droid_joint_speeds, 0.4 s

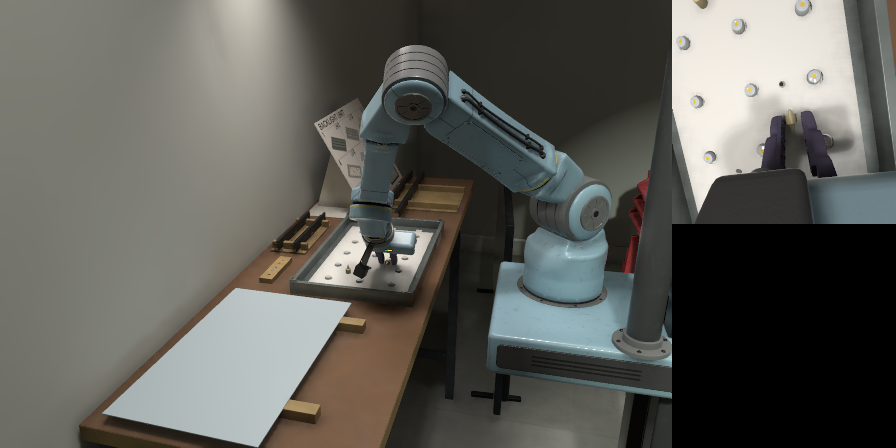R joints -42 49 -47 132 -2 16 91, 435 -66 23, 0 -55 -84, -100 0 0, 18. Torso joints 529. Base. Camera 136 1161 583, 30 -89 -35, -95 -30 -3

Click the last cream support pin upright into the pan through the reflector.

[0.00, 0.00, 0.00, 0.00, 0.01, -0.01, 0.00, 0.87, 0.000, 0.000, 0.000, 0.000]
